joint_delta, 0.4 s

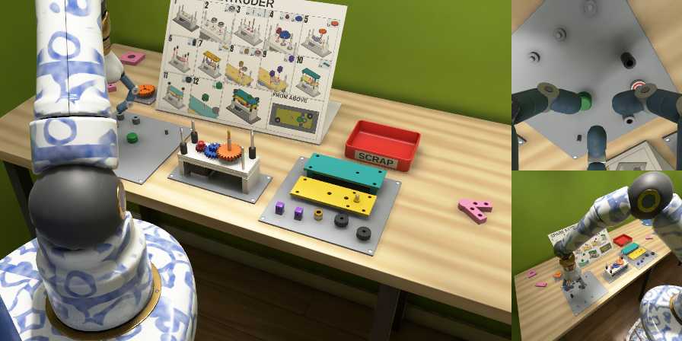R joints -23 39 9 90 -8 51 19, 509 253 71, 1 0 -100, 96 27 1, 31, tips 0 -23 133, 20 12 132, -20 12 132. Torso joints 503. Base. Camera -343 -363 694, 75 25 -62, 31 -95 -1

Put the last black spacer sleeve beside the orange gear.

R457564498431495501533500t500500500i500500500m500500500 B500500500
